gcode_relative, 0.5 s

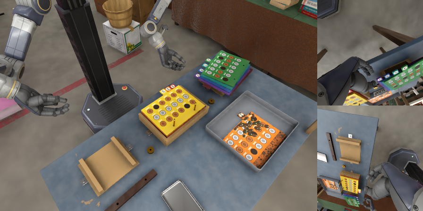R 535 -353 213, 48 85 -20, -10 -18 -98, 19, tips 15 30 124, 24 64 125, 6 64 125, -10 40 66, -22 40 59. L 546 221 69, 95 27 -13, 13 3 99, 18, tips 14 -30 125, 24 -63 125, 6 -64 125, -10 -40 66, -21 -39 59. Base. Camera 1064 -380 727, -47 40 -79, 66 75 -2

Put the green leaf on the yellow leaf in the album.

T1 G91 G1 X-0.1 Y0.3 Z0.1 A0.0 B0.0 C0.0 S19.1
T2 G91 G1 X15.2 Y103.0 Z-8.3 A0.4 B-1.0 C6.4 S18.7
